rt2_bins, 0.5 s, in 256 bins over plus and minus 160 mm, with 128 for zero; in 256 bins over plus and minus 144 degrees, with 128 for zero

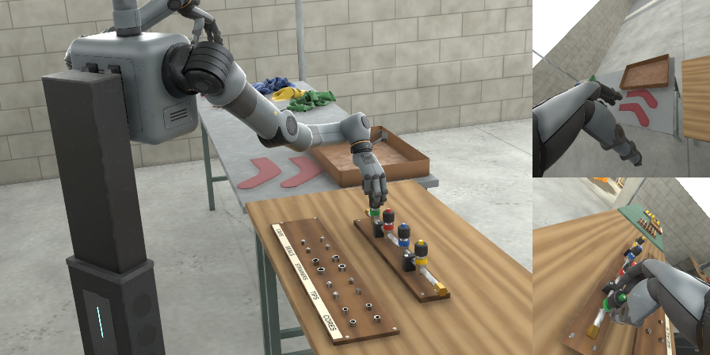R 577 -374 103, -1 0 -100, -64 -77 1, 40, tips 16 19 123, 26 75 124, 6 75 125, -13 40 66. L 561 230 530, 0 0 -100, -100 0 0, 96, tips 17 13 122, 29 -106 123, 6 -107 125, -18 -107 121. Base. Camera -1036 -1279 841, 73 59 -34, 61 -79 -7

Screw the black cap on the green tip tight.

0 120 135 171 128 128 143 137 128 126 128 128 130 128 128 130 127 128 128 128 128 128 128 128 128 128 0 128 128 128 128 128 128 128 128 128 128 128 128 128 128 128
